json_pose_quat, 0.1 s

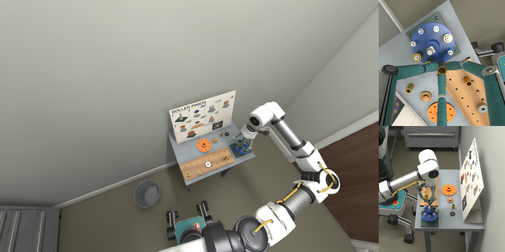R 468 -411 913, 0 0 -100, -59 81 0, 12, tips 0 -13 199, 11 6 199, -9 6 199. Base. Camera 195 -26 1723, 50 -12 -86, -24 -97 -1
{"arm": {"position": [0.468, -0.411, 0.913], "rotation": [0.003, 0.312, -0.950, 0.001], "gripper": 0.012, "thumb": [0.000, -0.013, 0.199], "index": [0.011, 0.006, 0.199], "middle": [-0.009, 0.006, 0.199]}, "base": [0.000, 0.000, 0.000]}

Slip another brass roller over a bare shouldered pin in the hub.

{"arm": {"position": [0.468, -0.411, 0.905], "gripper": 0.000, "thumb": [0.000, -0.003, 0.196], "index": [-0.003, -0.001, 0.193], "middle": [0.004, -0.001, 0.194]}}
